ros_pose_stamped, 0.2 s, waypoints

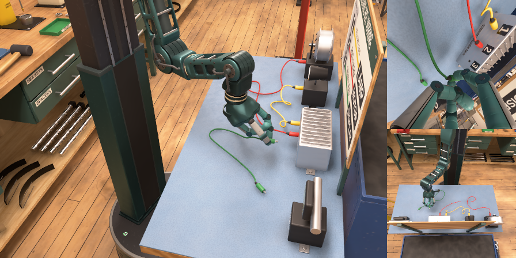R 492 -48 91, 58 16 -80, 76 24 60, 21, tips 0 29 105, 11 7 150, -12 7 150. Base. Camera 772 -784 779, -45 63 -64, 84 54 -6
pose: {position: {x: 0.4917, y: -0.0484, z: 0.0915}, orientation: {x: 0.564, y: 0.762, z: 0.252, w: 0.195}}
gripper: {position: 0.0207}
thumb: {thumb_x: 0.0000, thumb_y: 0.0289, thumb_z: 0.1045}
index: {index_x: 0.0115, index_y: 0.0066, index_z: 0.1498}
middle: {middle_x: -0.0119, middle_y: 0.0069, middle_z: 0.1497}
base: {forward: 0.0000, left: 0.0000, turn_left: 0.000}

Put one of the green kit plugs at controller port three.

pose: {position: {x: 0.4940, y: -0.0424, z: 0.0857}, orientation: {x: 0.564, y: 0.762, z: 0.251, w: 0.193}}
gripper: {position: 0.0058}
thumb: {thumb_x: 0.0000, thumb_y: 0.0290, thumb_z: 0.1044}
index: {index_x: -0.0017, index_y: -0.0009, index_z: 0.1417}
middle: {middle_x: 0.0013, middle_y: -0.0007, middle_z: 0.1416}
